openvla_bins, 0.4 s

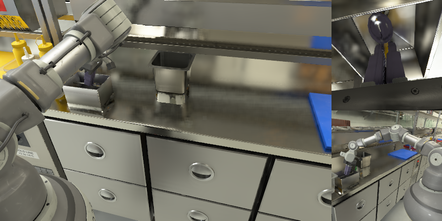R -316 -120 1055, -30 70 65, -28 59 -76, 8. Camera 609, -3 -80 -60

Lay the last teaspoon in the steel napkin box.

129 148 144 127 128 128 0
